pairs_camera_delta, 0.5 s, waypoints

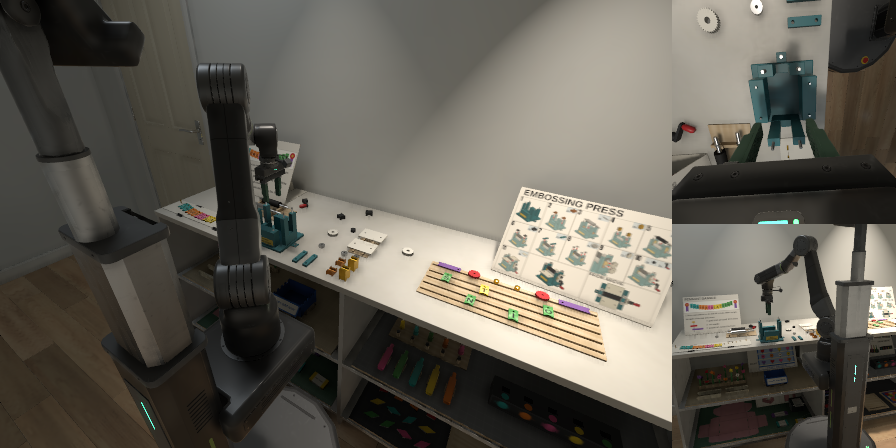R -238 -106 1138, -2 87 49, -50 41 -76, 57. Base. Camera 654, 1 -87 -49

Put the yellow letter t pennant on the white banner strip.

position x=+184 y=+56 z=-63 rotation rx=-0.4 ry=-0.3 rz=-0.7 | base forward=+0 left=+0 turn_left=+0.0
